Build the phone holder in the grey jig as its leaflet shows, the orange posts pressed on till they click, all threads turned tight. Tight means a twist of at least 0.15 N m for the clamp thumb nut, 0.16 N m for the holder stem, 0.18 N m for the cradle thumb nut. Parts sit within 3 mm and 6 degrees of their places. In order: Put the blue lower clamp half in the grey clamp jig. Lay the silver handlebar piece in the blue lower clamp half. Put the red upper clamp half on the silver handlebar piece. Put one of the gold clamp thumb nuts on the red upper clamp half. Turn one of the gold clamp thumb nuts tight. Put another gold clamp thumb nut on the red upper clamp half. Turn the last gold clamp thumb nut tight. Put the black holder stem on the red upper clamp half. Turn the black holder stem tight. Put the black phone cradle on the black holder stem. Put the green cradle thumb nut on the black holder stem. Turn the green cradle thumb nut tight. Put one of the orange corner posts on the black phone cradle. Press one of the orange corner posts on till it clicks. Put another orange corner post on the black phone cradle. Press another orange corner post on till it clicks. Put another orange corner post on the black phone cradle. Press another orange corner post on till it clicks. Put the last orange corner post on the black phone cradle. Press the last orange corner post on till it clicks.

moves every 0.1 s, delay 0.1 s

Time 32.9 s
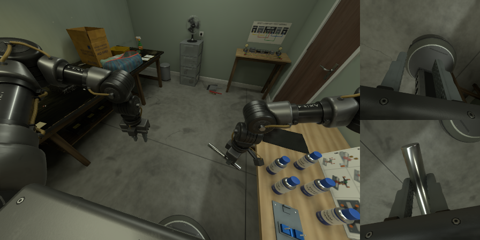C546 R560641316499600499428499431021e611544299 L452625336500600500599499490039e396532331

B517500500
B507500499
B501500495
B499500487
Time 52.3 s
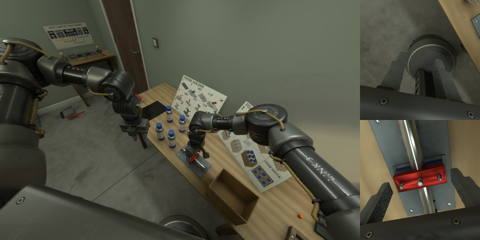C546 R521667339499600501428500430087e568566312 L452625337501600500599499490039e396533332

R528478505502479503460
R540484505503470505460
R549491501502462506500e554479491
R553496494502456508468e555482487 Le500500500
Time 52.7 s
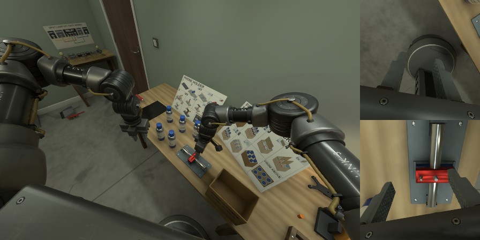C546 R535658341494600503458500409065e587556310 L452625337501600500599499490039e396533332

R549501484501454509500e553487484
R546505477500453509500e547494483
R542513466498453508500e542509482
R537514461497455508500e537515480
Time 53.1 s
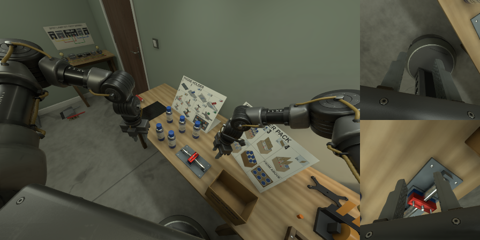C546 R555661334481598495526500403040e607555303 L452626337501600500599499490039e396533333

R532517458497459507500e529518484
R526520458497464505500e519518488
R517522467497474503500e508519494
R510520479498484501500e504520495
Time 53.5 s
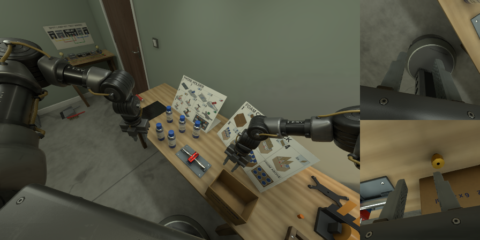C546 R568668316480596479574501433040e616562297 L452625337501600500599499490039e396533333

R504513490498492500500
R501504498
R500501500500500500500
R500500499
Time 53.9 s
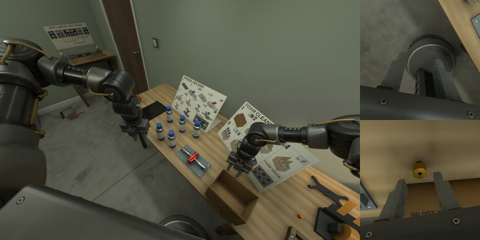C546 R570673312482595475581500441040e616566296 L452625337501600500599499490039e396533332

R500501499
R500511500500503500500
R500520500500504500500
R500515500500503500500
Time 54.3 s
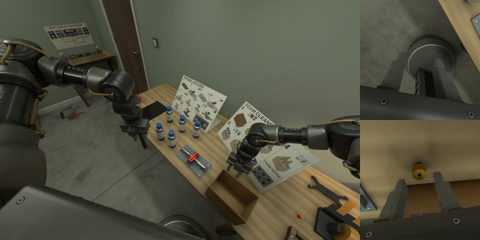C546 R570676312481595475579500439040e616570296 L452625337501600500599499490039e396533333

hold
R500500500
hold
hold
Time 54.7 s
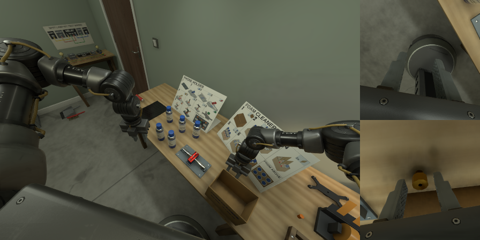C546 R570679312480595476578500437040e616570296 L452625337501600500599499490039e396533332

hold
R501500500500500500460
hold
hold
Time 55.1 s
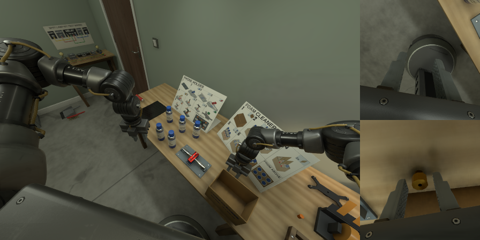C546 R570679312480595476578500437024e616570296 L452625337501600500599499490039e396533332

hold
hold
hold
R499494503500497500500
R498483507501492500500
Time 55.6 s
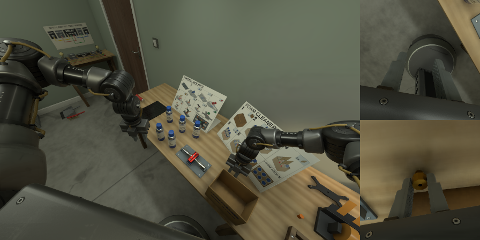C546 R570678312481595476579500439022e616570296 L452625337501600500599499490039e396533332

R495474515501482500500
R493470523500470500500e469477521
R489469530499459499500e451477527
R485472533499452499500e440479526
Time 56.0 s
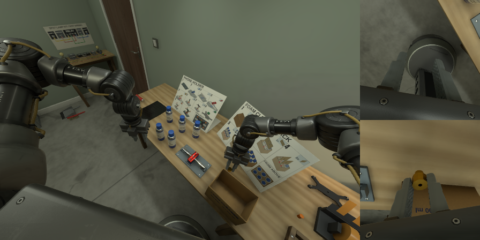C546 R567666322492595470597501477022e603560305 L452625337500600500599500490039e396533333

R481476533500449499500e435481523
R479480531500447500500e437487518
R477485528501446500500e440487512
R475492524501447500500e447493507
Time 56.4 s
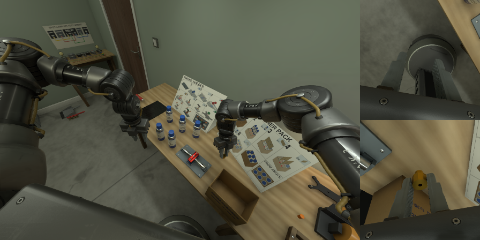C546 R559657335515595474585501552022e577553312 L452625337501600500599499490039e396533332

R472496521501447499500e454499503
R468500518500446499500e459502502
R464500514500446500500e469502499
R462499510500447500500e478502500
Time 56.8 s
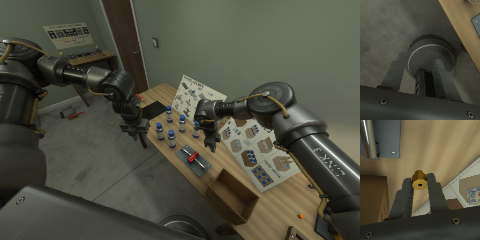C546 R545656343530595493522500598022e559553313 L452625337501600500599499490039e396532332

R462501506501450500500e482499499
R463503503501456500500e485502500
R470505501500466500500e492509499
R479508499500477500500e497514500
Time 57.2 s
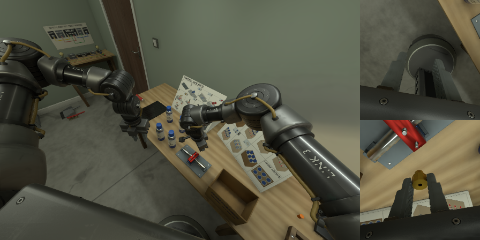C546 R529657345528595513458500591022e553555313 L452625337501600500599499490039e396533333

R489509500500487501500e500513501
R496509500e501513501
R500507500e503510500
hold
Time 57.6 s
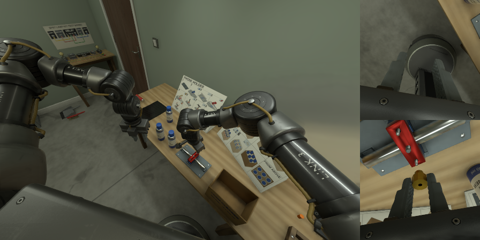C546 R526661345526595516447500585022e553560312 L452625337501600500599499490039e396533332

hold
hold
R499504497501500499500
R497509496
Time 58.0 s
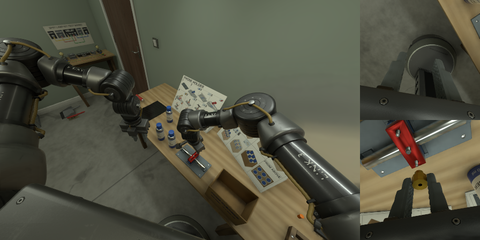C546 R526661345526595517448499585022e553561312 L452625337501600500599499490039e396533332

R497512497500500499500
R499511499
R500509499
R500506499
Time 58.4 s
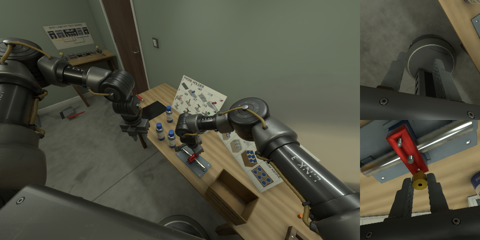C546 R526666344527595517448500585022e551565312 L452625337501600500599499490039e396533332

R500503500
hold
hold
hold
R500501500500519500500
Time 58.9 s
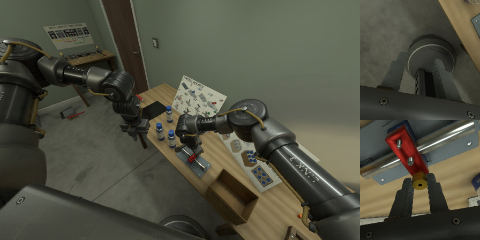C546 R526667344527595517448500585021e551565312 L452625337501600500599499490039e396533333

R500501499500538501500
R500501499500544501500
R499501500500542501500e481522491
R500501499500529501500
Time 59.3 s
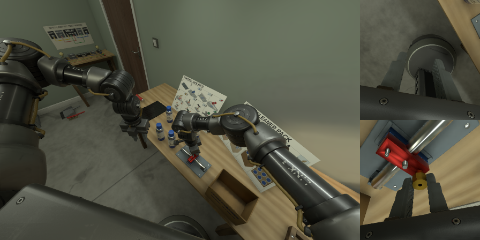C546 R526667344531595501496500600021e542573309 L452625337501600500599499490039e396533332

R501501498500512500500e496510496
hold
hold
R500501499500500500510
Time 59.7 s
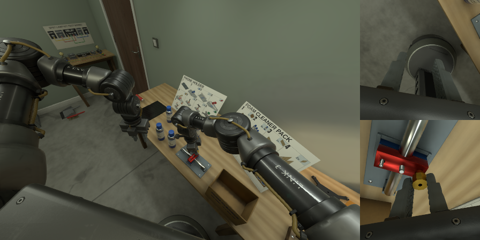C546 R526667344531595496515500599021e541575308 L452625337501600500599499490039e396533332

hold
hold
hold
hold
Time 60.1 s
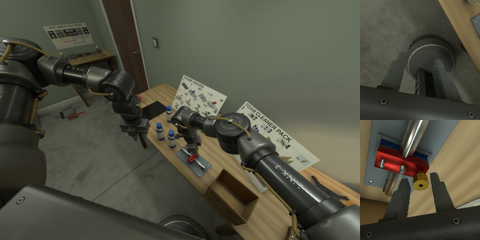C546 R526667343531595496515500599031e541575308 L452625337501600500599499490039e396533332

R500500500500490504500
R499500501500475510500e543485511
R500500501499467514500
R501500499497466514500
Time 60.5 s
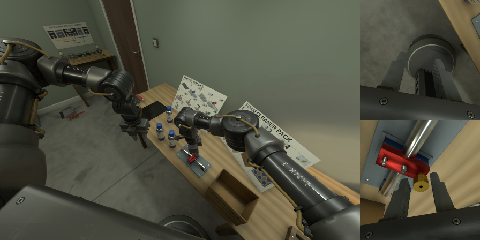C546 R525667344522597502491500600031e555571311 L453625337501600500599499490039e397533332

R500500500496466514500
R499500500494465513500
R499500500495475509500
R499500500498489504500
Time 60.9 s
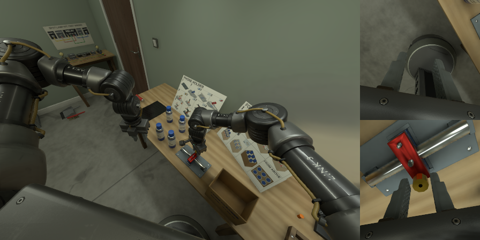C546 R525667344503600501444500583031e567568312 L452625337501600500599499490039e396533332

hold
hold
R501499500500500500469
hold
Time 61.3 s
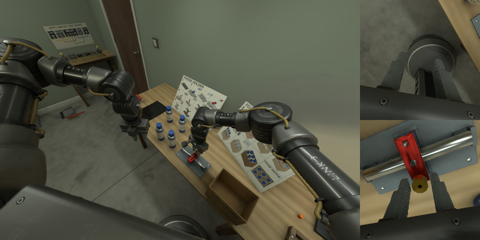C546 R525667344501600500440500580031e568568312 L452625337501600500599499490039e396533332

R500500500
hold
R500500500500501500500
R500500500500518500500
